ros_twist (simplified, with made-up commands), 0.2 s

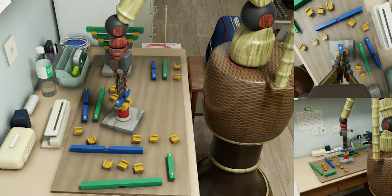R 559 91 171, 0 0 -100, 91 -40 0, 0. Camera 493 1158 955, -3 -79 -61, -100 4 0

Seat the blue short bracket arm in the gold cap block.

twist: {linear: {x: -0.001, y: -0.003, z: -0.018}, angular: {x: 0.00, y: 0.00, z: 0.00}}
gripper: {position: 0.000}
